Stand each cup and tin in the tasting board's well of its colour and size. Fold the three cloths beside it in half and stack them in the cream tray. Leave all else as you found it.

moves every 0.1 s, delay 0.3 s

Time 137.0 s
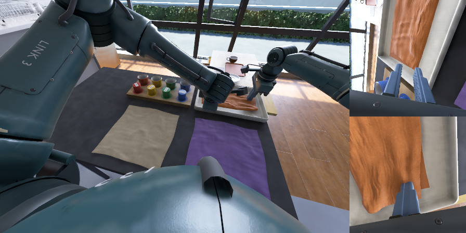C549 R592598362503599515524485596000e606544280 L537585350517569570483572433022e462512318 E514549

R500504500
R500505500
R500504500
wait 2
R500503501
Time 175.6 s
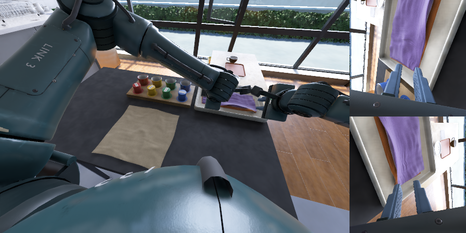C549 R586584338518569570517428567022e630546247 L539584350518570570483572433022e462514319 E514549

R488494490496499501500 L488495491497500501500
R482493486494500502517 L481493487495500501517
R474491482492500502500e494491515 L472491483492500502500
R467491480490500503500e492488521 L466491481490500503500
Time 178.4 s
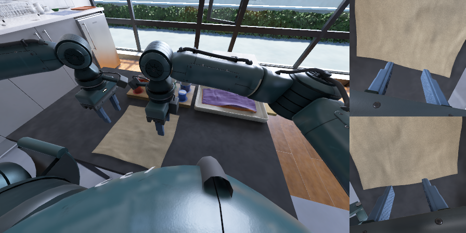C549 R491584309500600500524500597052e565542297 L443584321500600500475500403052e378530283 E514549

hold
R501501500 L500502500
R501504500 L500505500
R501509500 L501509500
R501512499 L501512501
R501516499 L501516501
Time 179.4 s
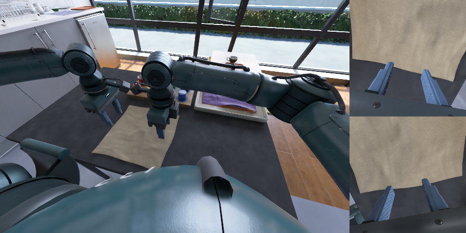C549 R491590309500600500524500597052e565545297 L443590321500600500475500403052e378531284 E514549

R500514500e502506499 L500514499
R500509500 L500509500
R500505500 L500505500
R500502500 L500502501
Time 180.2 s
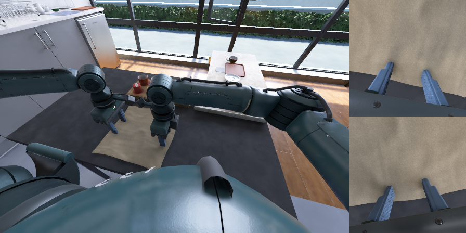C549 R492601309500600500524500597052e566551297 L443601322500600500475500403052e379533286 E514549

L500502501
R500501499499500500497
hold
hold
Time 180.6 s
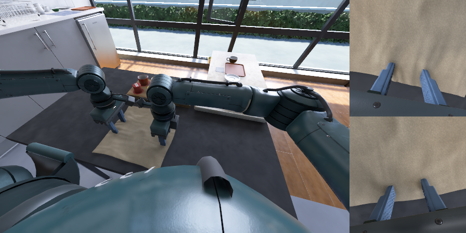C549 R492601309500600500524500597048e566551297 L443601321500600501475501403047e379533285 E514549

R500501500500500500497 L500502501500500500495
hold
hold
hold
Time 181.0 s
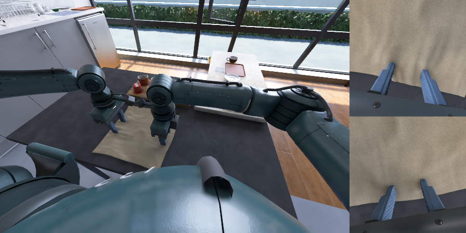C549 R492601309500600500524500597042e566551297 L443601321500600500475500403047e379533286 E514549

R500501499499500500495 L500502501500500499495
hold
hold
hold
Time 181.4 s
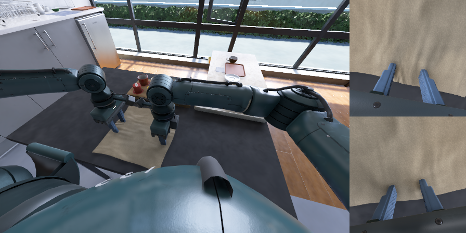C549 R492601309500600500524500597038e566551297 L443601322499600500475500403039e379533286 E514549

R500501500499500500495 L500502500500499500495
hold
R499501499
hold
hold
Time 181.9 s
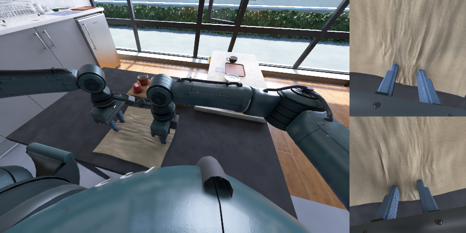C549 R492601309500600500524500597033e566551297 L443601322500600500476500403033e379533286 E514549

R500501499500500500496 L500502500500500500495
hold
hold
R500501500499500500495 L500502500500500500495
hold
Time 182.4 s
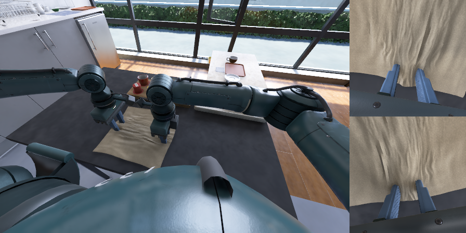C549 R492601309500600500524500597029e566551297 L443601322500600501476500403029e379533286 E514549

hold
hold
R499501499500500500495 L500502500500500499495
hold
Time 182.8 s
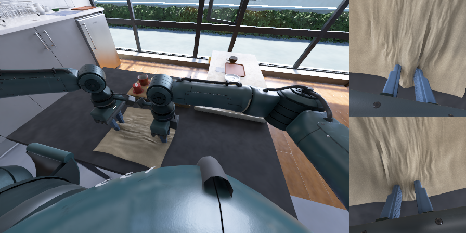C549 R492601309500600500524500597024e566551297 L443601322499600501476500403024e379533286 E514549

hold
R500501500
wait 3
R500498500
R500494500499500500507
R500492499
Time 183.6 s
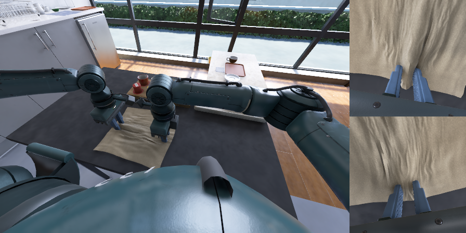C549 R492601309500600500524500597019e566551297 L443601322500600501476501403020e379533286 E514549

R500493499500500500518
R500496499
R501498499500500500517
R501499499
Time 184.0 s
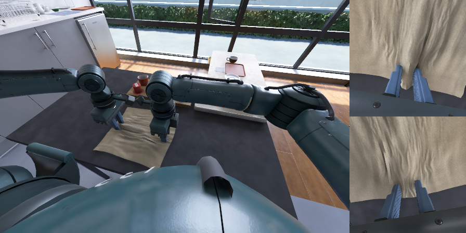C549 R492599308500600499524500597030e566550297 L443601322500600501476501403020e379533285 E514549

hold
R500503500
R500505500
R500506500
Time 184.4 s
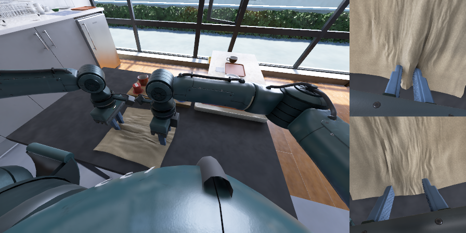C549 R492598308500600500524500597052e566549297 L443601322500600501476501403020e379533285 E514549

R499507500
R499507500
R500505500
R500503501
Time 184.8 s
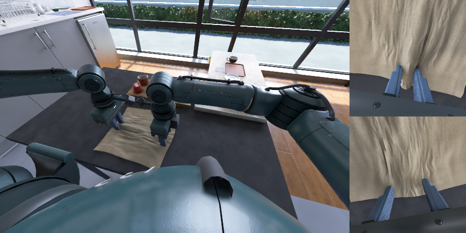C549 R492600308500600500524500597052e566550297 L443601322500600501476501403020e379533285 E514549

hold
hold
R500502500500500500496
hold
R500502501499500500494
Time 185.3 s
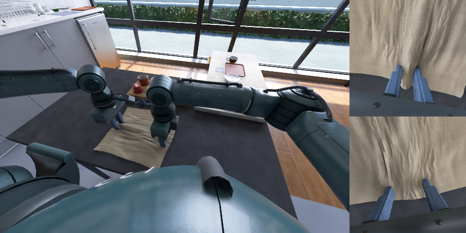C549 R492601308500600500524500597052e566551297 L443601322500600501476501403020e379534286 E514549

R500502500
R500502499499500501496
hold
hold
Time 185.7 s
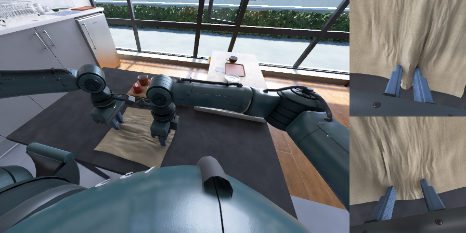C549 R492601308501600500524500597046e566551297 L443601322500600501476501403020e379533286 E514549

hold
R500502499499500500495
hold
hold
hold
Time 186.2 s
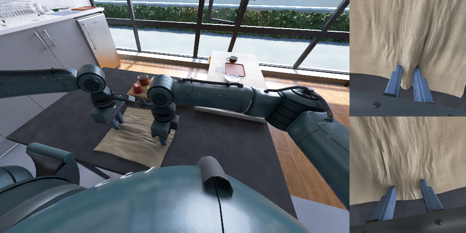C549 R492601308500600500525500597042e567551297 L443601322500600501476501403020e379533286 E514549

R500502499499500500495
hold
hold
hold
R500502498499500500495
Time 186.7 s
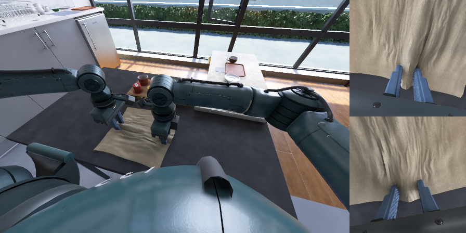C549 R492601308500600500525500597033e566551297 L443601322500600501476501403020e379533286 E514549

hold
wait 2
R500502499499500500495
hold
hold
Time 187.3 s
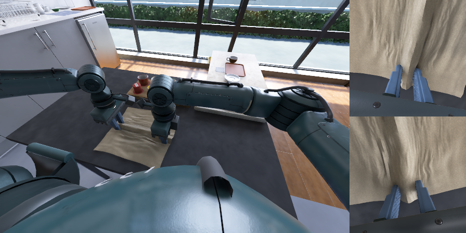C549 R492601308500600500525500597028e566551297 L443601322500600501476501403020e379533286 E514549

hold
R499502499499500500495
hold
hold
hold
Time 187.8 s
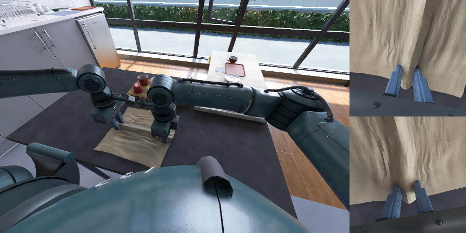C549 R492601308500600500525500597024e566551297 L443601322500600501476501403020e379533286 E514549

hold
hold
R500502499500500500495 L500502501500500500495
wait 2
R500502499 L499502500
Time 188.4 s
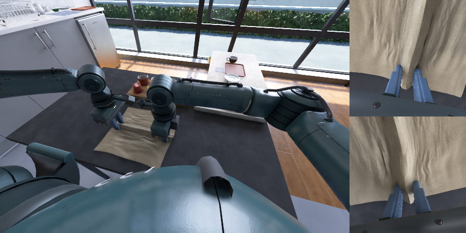C549 R492601308500600500525500597019e566551297 L443601322500600501476501403019e379533286 E514549

R500502499499500500496 L499502500500500500495
hold
hold
hold
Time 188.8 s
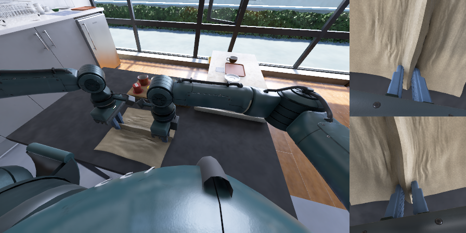C549 R492601308500600500525500597011e566551297 L443601322500600501476501403011e379533286 E514549

R500502500500500500497 L500502500500500500497
R500502500500500500504 L500502500500500500497
R500502499499500500490
hold
R500502500 L500502500500500500495
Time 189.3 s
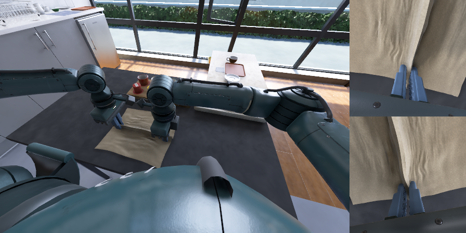C549 R492601308500600500525500597006e566551297 L443601322500600501476501403006e379533286 E514549

hold
hold
hold
hold
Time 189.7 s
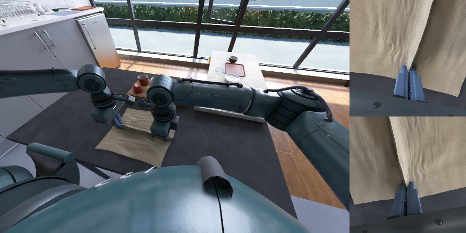C549 R492601308500600500525500597002e566551297 L443601322500600501476501403002e379533286 E514549

hold
R500500500 L500500500
R500498500 L500498500
R500493500 L500493500
R500488500 L499488500
R500484501 L499484500
R501481501 L500481500
R501479501 L500479500
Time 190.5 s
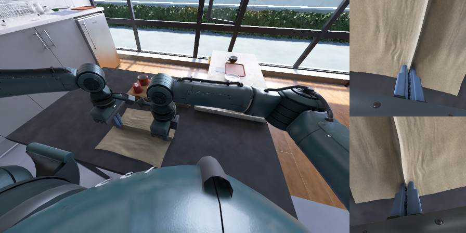C549 R492600308500600499525501597002e566550296 L443600322500600501476501403002e379533285 E514549

R500479501 L500479500499500500500
R500479500 L500479500
R500479500 L500479500
R501480501 L500479500
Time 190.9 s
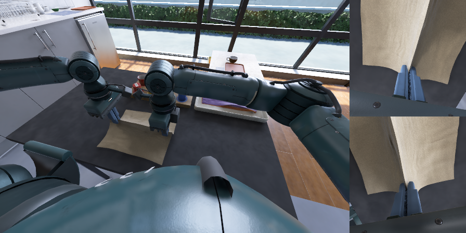C549 R492592308500600500525500597002e566546297 L443592321500600501476501403002e378532284 E514549

R501480501e500484500 L500480500e500497500
R500479501e501478500 L500480500e500494499
R500479501e500477499 L499480499
R500480500e501479498 L500479500
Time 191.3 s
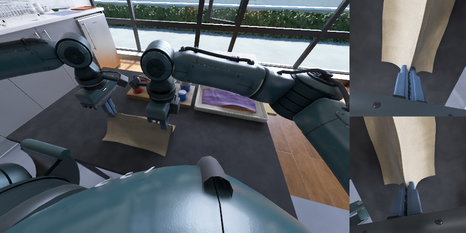C549 R492582308500600499525500597002e565542297 L443582321500600500476500403002e378531284 E514549

R500480500e501484498 L500480500
R501483501501500500500e501487498 L500483500
R500486501e500487498 L500487500499500499500
R500491500e501489498 L500491500
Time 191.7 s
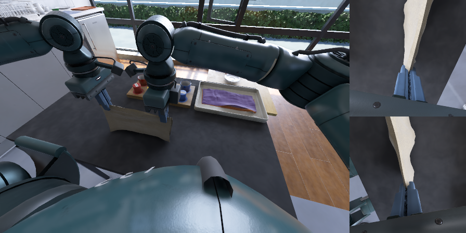C549 R492573308500600499525501597002e565532297 L443573321500600500476500403002e379528284 E514549

R500495500e501490498 L500494500
L500498500
hold
hold
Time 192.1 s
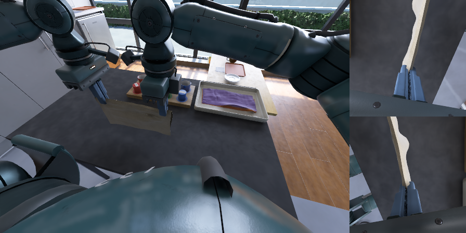C549 R492567308500600500525500597002e565526296 L443567321501600499476500403002e379526284 E514549

R500500500
hold
hold
R503500500 L503500500
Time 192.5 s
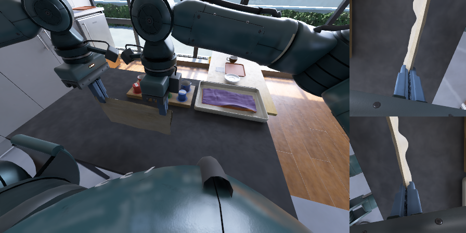C549 R492566308500600500525500597002e565525296 L443566321501600499476500403002e379526284 E514549

R507499499 L507499499501500500500
R514498498501499500500 L513497498502500500500
R521497498502500499500 L520497497502500500500
R528495498502500499500 L528496497503500500500
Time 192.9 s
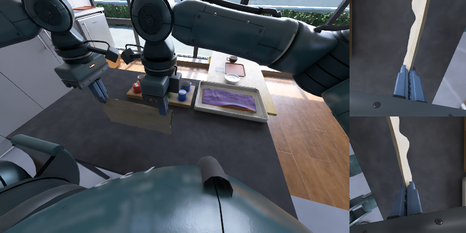C549 R493566308500600500525500597002e566525296 L444566321501600499476500403002e380526284 E514549

R534494498503500499500 L534495498503500499500
R537494498504500499500 L536494499504500499500
R537495500504500498500e534489485 L536494500504500499500e524477518
R536495502503500498500e533483482 L536495501504500499500e526478517
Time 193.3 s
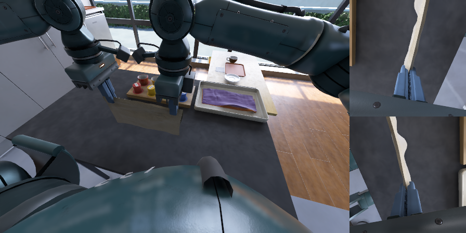C549 R502565308501600503524497597002e574525294 L452565320501600503476503403002e384521289 E514549

R536495503503500498500e532489482 L536495503504500499500e527481517
R536495504504500499500 L536495505505500498500e529483516
R536496506505500499500 L536496506505500498500e529484515
R536496508505500498500 L536496508505500499500e531485514
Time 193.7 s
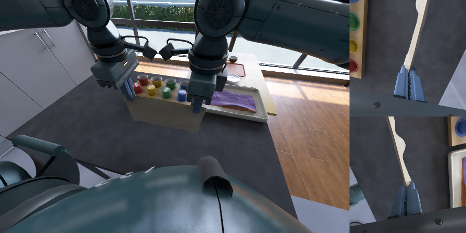C549 R518562308502600509524491597002e589521288 L468562320502600509476509403002e395511298 E514549

R536497510505500498500 L535496510505500499500e532487512
R535497512505500498500 L535497512506500498500e531490511
R535497513506500498500 L535498513506500498500e531492511
R534498515506500498500 L533498516506500498500e531493509
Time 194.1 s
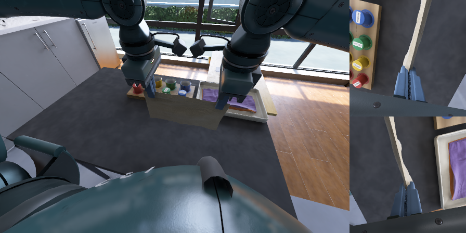C549 R534561310504599516524484596002e602521280 L485560323503599516476516404002e408504305 E514549

R533499517506500498500 L533498517506501498500e530495508
R533499519506500498500 L532499519506501499500e530496507
R533499520506500499500 L532499520506500498500
R532499520506500499500 L531499520506500498500
